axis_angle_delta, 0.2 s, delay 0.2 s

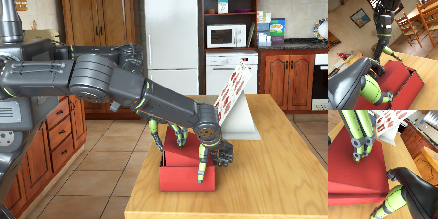R 597 -151 60, -9 10 -99, 50 86 4, 96, tips 15 -12 123, 21 105 124, 4 106 125, -13 107 122, -28 104 102. L 490 -78 113, 30 -19 -94, -82 45 -35, 51, tips 16 -13 124, 21 -79 125, 4 -80 125, -13 -76 122, -27 -78 109. Base. Camera 478 -1135 518, 0 96 -27, 100 -1 -4

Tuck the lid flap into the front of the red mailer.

right position: 0.0 0.0 0.0; rotation: -0.02 -0.18 0.98 0.4; gripper: 9.5; thumb: 0.0 0.0 0.0; index: 0.2 0.1 0.0; middle: 0.0 0.0 0.0; ring: 0.0 0.0 0.0; little: 0.0 0.0 0.1
left position: -0.4 -0.1 -0.7; rotation: 0.48 0.88 -0.03 9.6; gripper: 4.8; thumb: -0.1 -0.2 0.0; index: 0.0 0.0 0.1; middle: 0.0 0.1 0.0; ring: 0.0 0.0 0.0; little: 0.0 0.0 0.0
base: 0.0 0.0 0.0
